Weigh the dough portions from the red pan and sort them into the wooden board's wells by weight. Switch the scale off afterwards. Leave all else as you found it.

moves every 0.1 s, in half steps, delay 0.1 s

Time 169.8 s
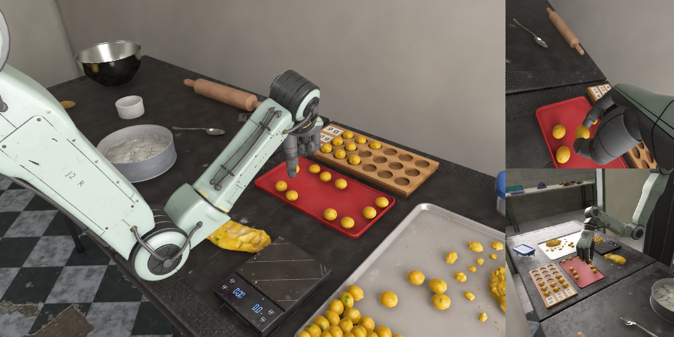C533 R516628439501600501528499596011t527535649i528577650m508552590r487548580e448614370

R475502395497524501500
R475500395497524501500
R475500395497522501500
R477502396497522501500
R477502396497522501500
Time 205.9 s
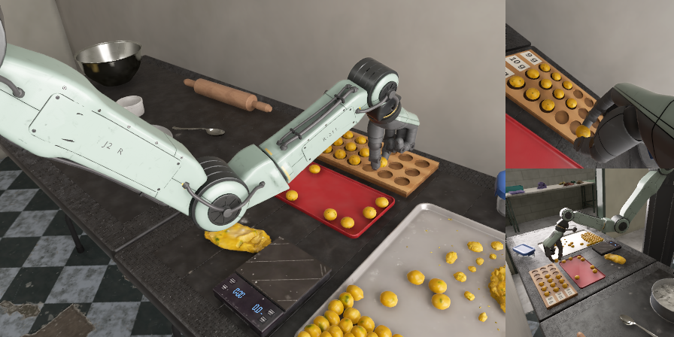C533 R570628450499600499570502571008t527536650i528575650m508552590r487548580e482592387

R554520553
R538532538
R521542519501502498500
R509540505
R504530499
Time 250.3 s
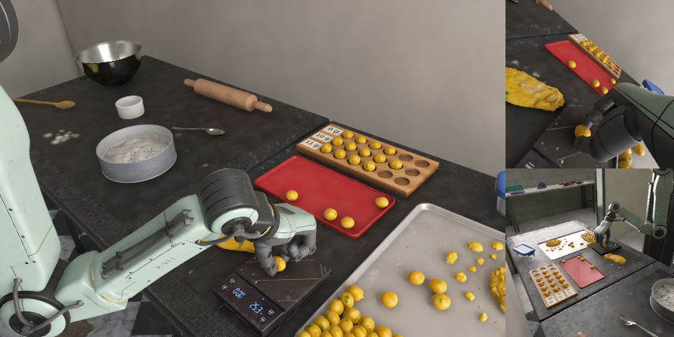C533 R504636380500600500567500575006t527538649i527574650m508552590r487548580e411619353

R500466500
R500462500
R500466500
R500480500
hold
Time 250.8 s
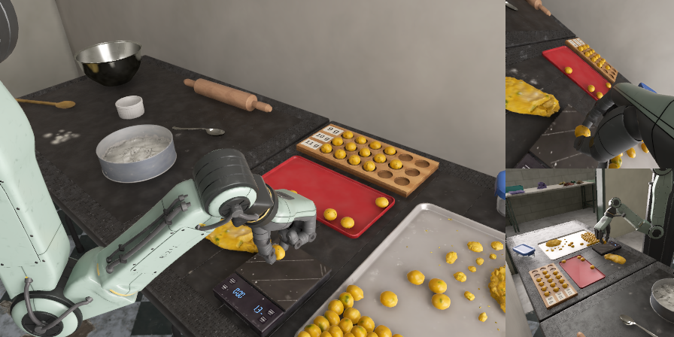C533 R504628380500600500567500575006t527538649i527574650m508552590r487548580e416619353

hold
R513498513500502500500
R525496527500504500500
R542498545500506500500
R557498559500508500500
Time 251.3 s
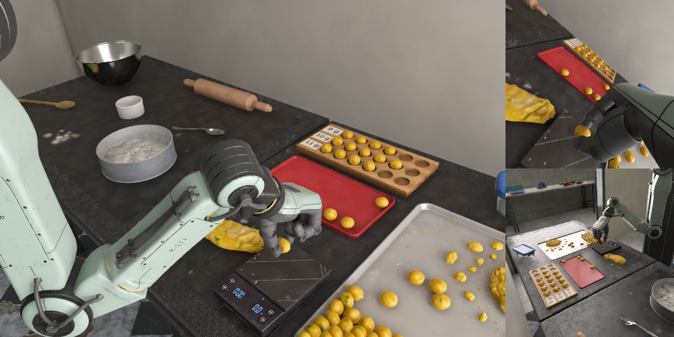C533 R509628386500600500569500573006t527538649i527574650m508552590r487548580e422619353

R567498570500510500500
R572500576501512498500
R575500579501512498500
R575498579503514499500
R575498579503516499500
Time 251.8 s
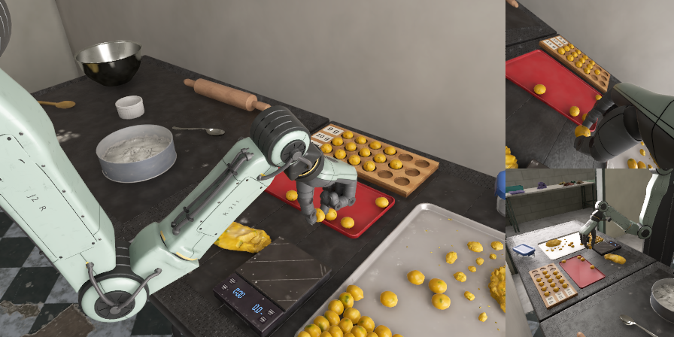C533 R529628407499600499576501565006t527538649i527574650m508552590r487548580e442617360

R575500579501516498500
R575500579501516498500
R575500579501516496500
R576500577501514496500
R574500577501514498500
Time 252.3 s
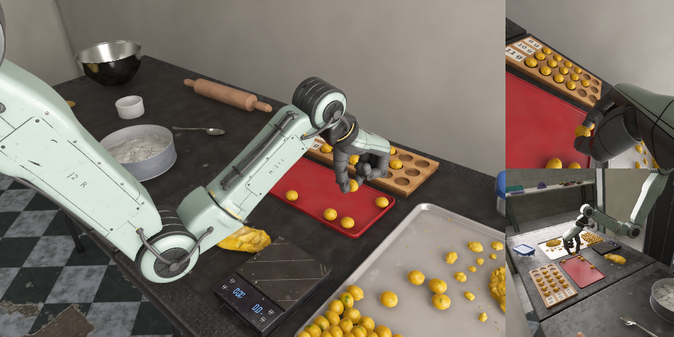C533 R550628428499600499585501553006t527538649i527574650m508552590r487548580e459610373

R576500577501514498500
R574502577501514496500
R567508570501512496500
R558518561503510499500
R541534541503508499500
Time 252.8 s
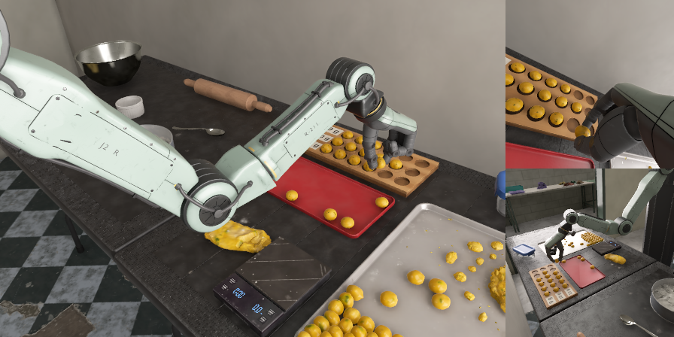C533 R568630449498600499591502542006t527538649i527574650m508552590r487548580e475597387

R524544523
R510540509501502496500
R502530501
R501518498
hold
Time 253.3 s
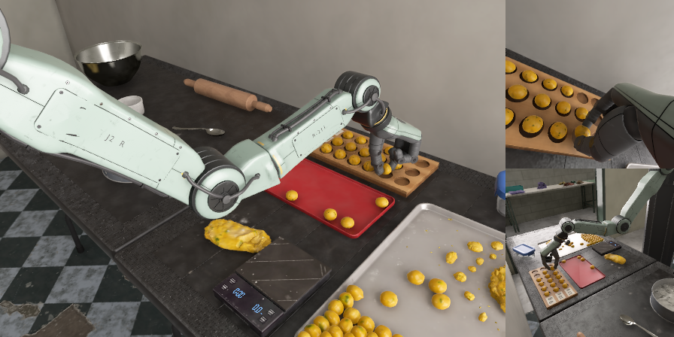C533 R572639452500600500591500540006t527538649i527574650m508552590r487548580e475596389

hold
R498500499
Rt500491500i500508500
hold
Ri500508500
Ri500504500
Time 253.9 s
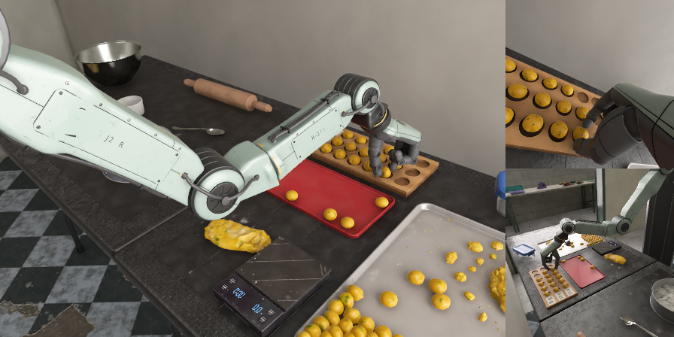C533 R572639452500600500591500540017t527530649i527580650m508552590r487548580e475596389

hold
hold
hold
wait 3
R500484500
R499468497500498500500
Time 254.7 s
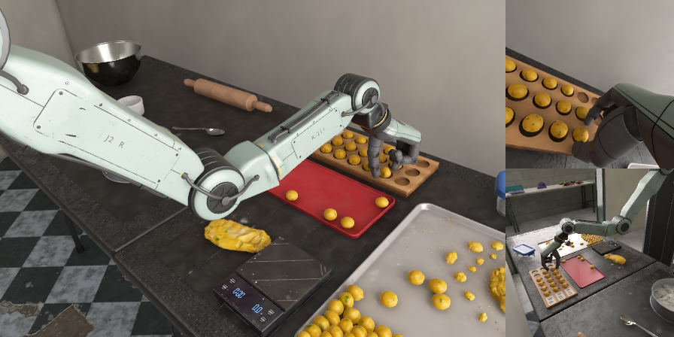C533 R572638452500600500591500540020t527529649i527583650m508552590r487548580e475596389

R491458489500484500500
R482458477500470500500
R475468467500464500500
R472480463499464502500
R472490463499464502500
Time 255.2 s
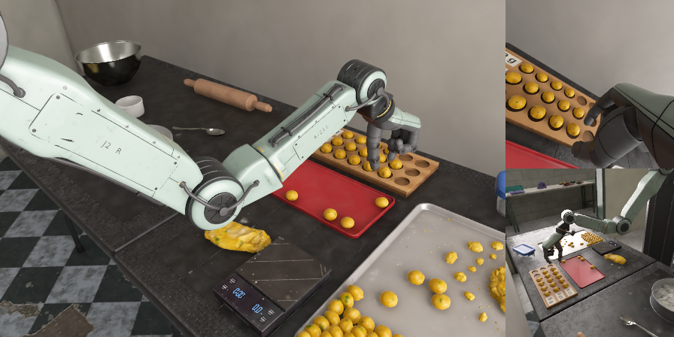C533 R566628445501600500578500562020t527529649i527583650m508552590r487548580e474599383

R473496466499464502500
R475498467499464502500
R475500467501464503500
R475500467502462501500
R476500469500462500500
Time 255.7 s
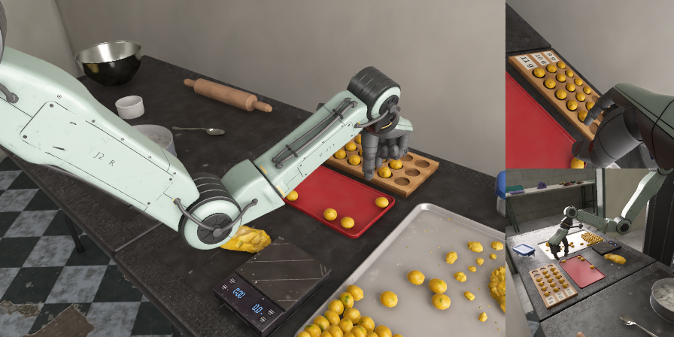C533 R559627436501600500552499585020t527529649i527583650m508552590r487548580e474602376

R476500469499464502500
R476502469499464502500
R475502469499464502500
R475502469499464502500
R475502467499464502500
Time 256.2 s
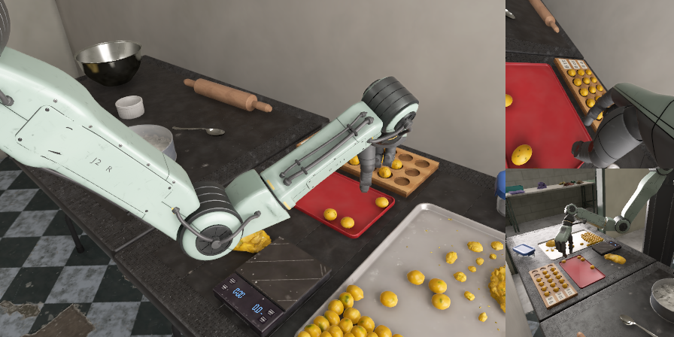C533 R553628427501600500520499598020t527529649i527583650m508552590r487548580e475602371

R475502467499464502500
R475504467499464502500
R474508464499464502500
R472516463499464502500
R471524465499466502500
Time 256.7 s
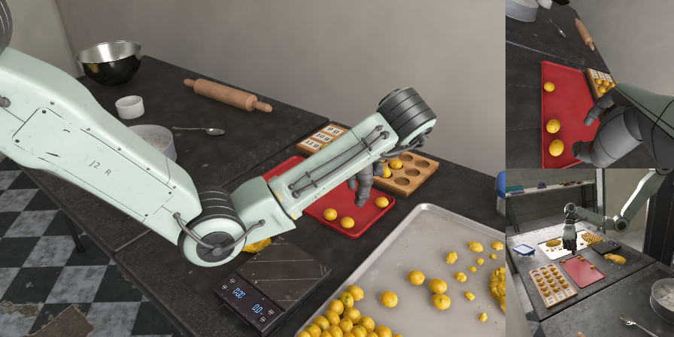C533 R545630418501600501485499599020t527529649i527583650m508552590r487548580e477602368

R480530477497474501500
R491528489497482501500
R497518495
R501506498500498500500
R500500500
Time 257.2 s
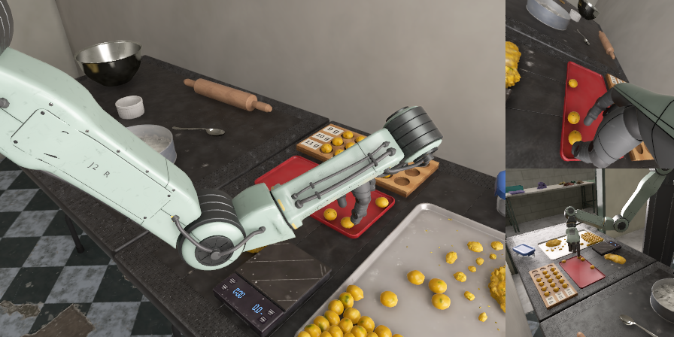C533 R543635414500600500471500596020t527529649i527583650m508552590r487548580e476602367

hold
R499502502
R499514502
R501528503
R502532501
R500526500
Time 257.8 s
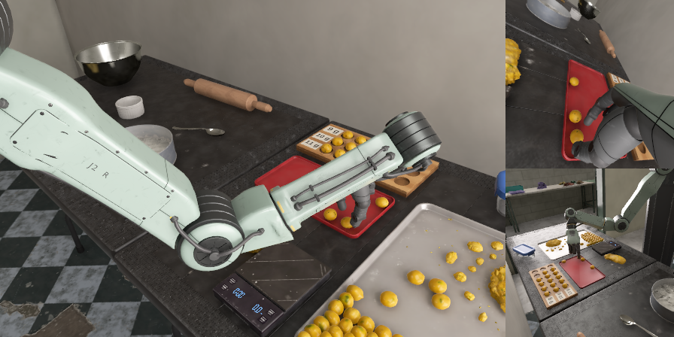C533 R543639415500600500471500596020t527529649i527583650m508552590r487548580e476602367

R498516499
R500504500
hold
hold
Rt500506500i500493500
Rt500512499
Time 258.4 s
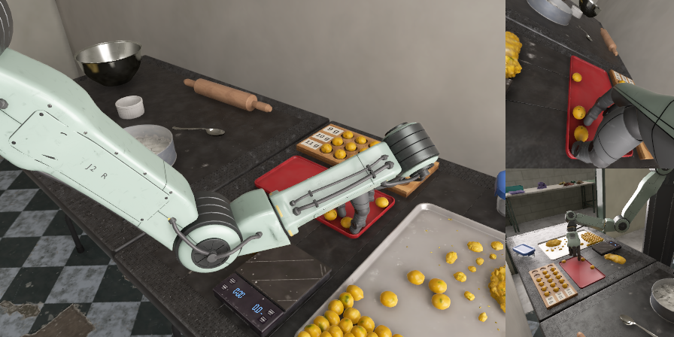C533 R543642415500600500471500596020t528529649i527583650m508552590r487548580e475603367

Rt500508499
Rt500502500
hold
Rt500498500
hold
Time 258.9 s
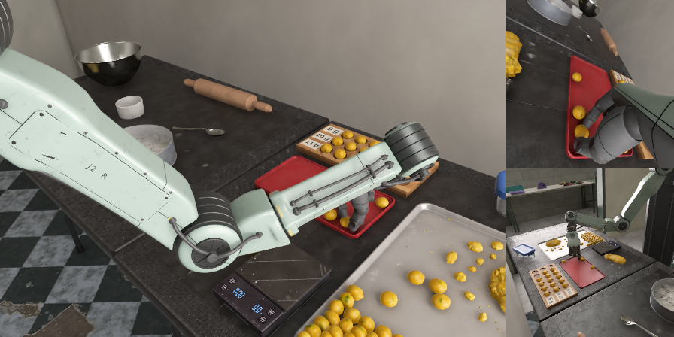C533 R543642415500600500471500596010t527536649i527577651m508552590r487548580e475603367

hold
hold
R500482500
R500464500
R500460500
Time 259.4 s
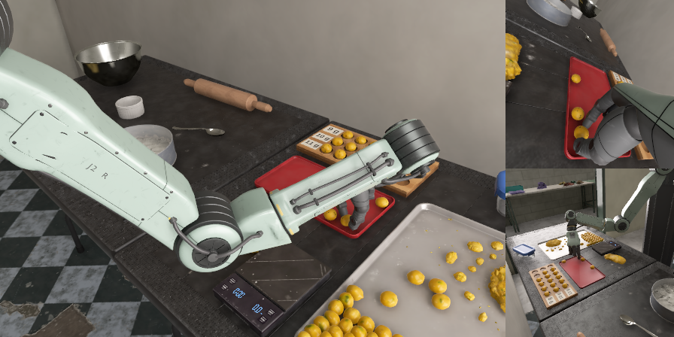C533 R543638415500600500471500596010t527535649i527576651m508552590r487548580e476602367

R500466500
R500480500
hold
hold
R493486496500506500500
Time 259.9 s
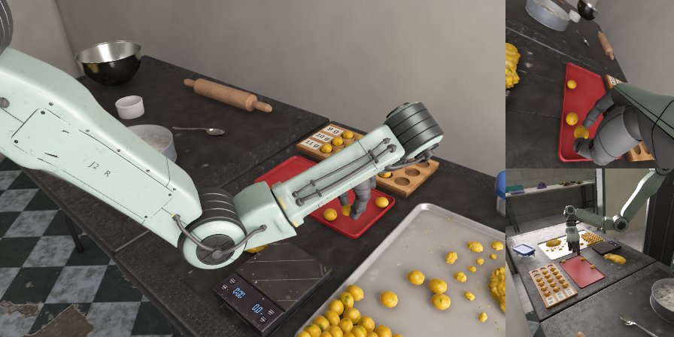C533 R543634415500600500471500596010t527535649i527576651m508552590r487548580e477601367

R483472486500512500500
R464474469500522500500
R448480453500532500500
R443488450499536502500
R445496450499536502500
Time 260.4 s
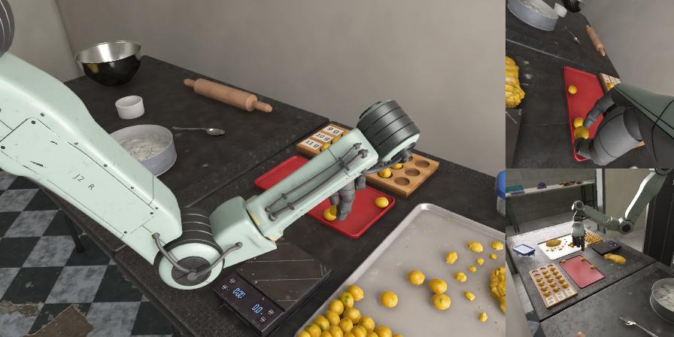C533 R532628405500600500494500600010t527535649i527576651m508552590r487548580e464609361

R448500453499538502500
R449500456500538500500
R449500456500536500500
R449502456499536502500
R450502454499538502500
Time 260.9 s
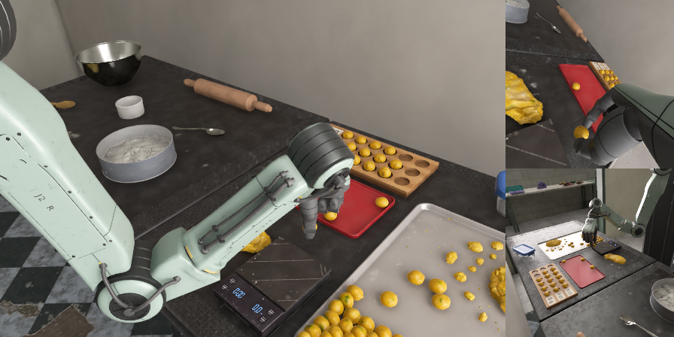C533 R518627393500600500530499595010t527535649i527576651m508552590r487548580e442617355

R448502453499538502500
R446506453498536499500
R446514453498534499500
R452524459499530502500
R464534467499524502500
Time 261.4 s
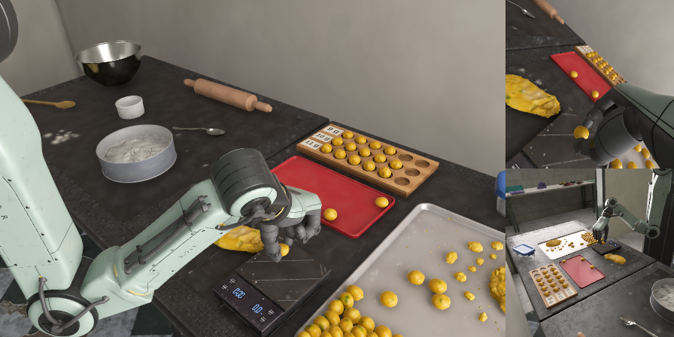C533 R504630380500600501560499580010t527535649i527576650m508552590r487548580e417619353

R481534481498516499500
R494528494498508499500
R498516499
R500506500
hold
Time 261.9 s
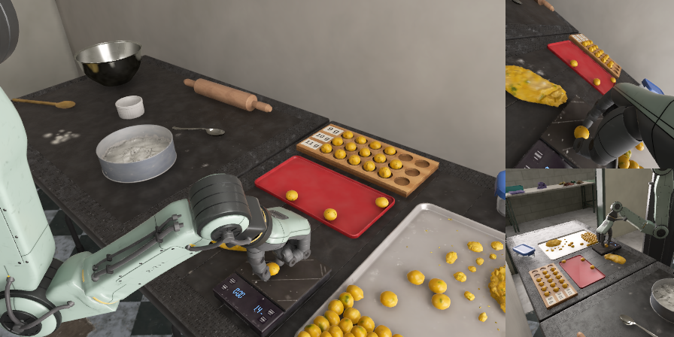C533 R501636378500600500567500575010t527535649i527576650m508552590r487548580e408619353

hold
Rt500494500i500507499
hold
Ri500506500
hold
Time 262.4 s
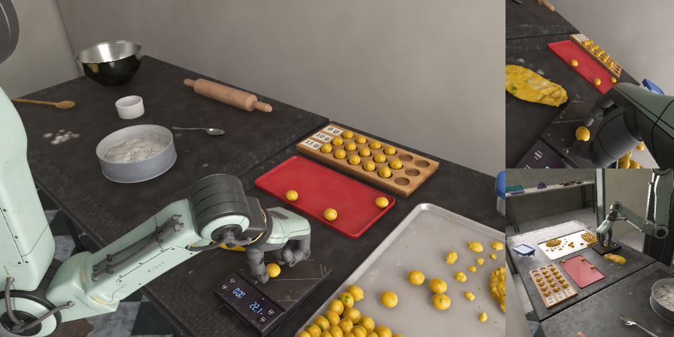C533 R501636378500600500566500575019t527529649i527583650m508552590r487548580e408619353

hold
hold
hold
hold
hold
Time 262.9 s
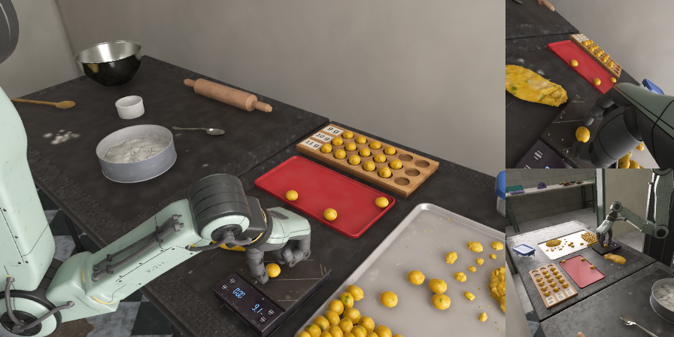C533 R501636378500600500566500575020t527529649i528583650m508552590r487548580e408619353

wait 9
Rt500508501i500491500
hold
Rt500506500
hold
hold
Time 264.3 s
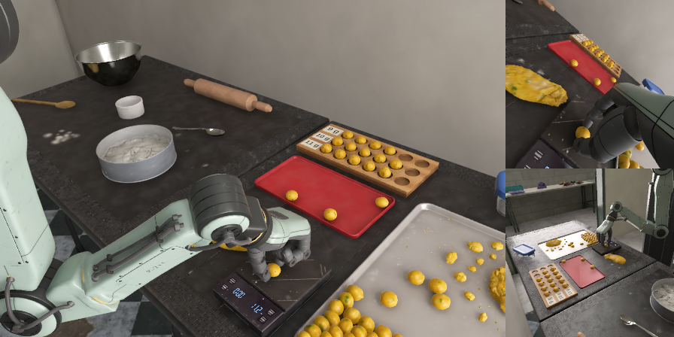C533 R501636378500600500566500575009t527536650i528575650m508552590r487548580e408619353

hold
Rt500501500
hold
hold
R500482500
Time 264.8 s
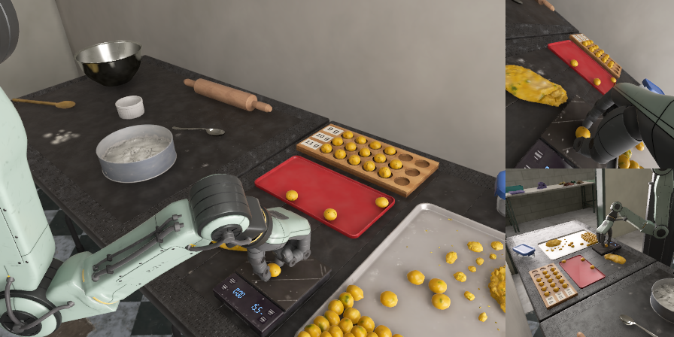C533 R501636378500600500566500575009t527536649i528575650m508552590r487548580e408619353

R500464500
R500460500
R500466500
R500480500
hold
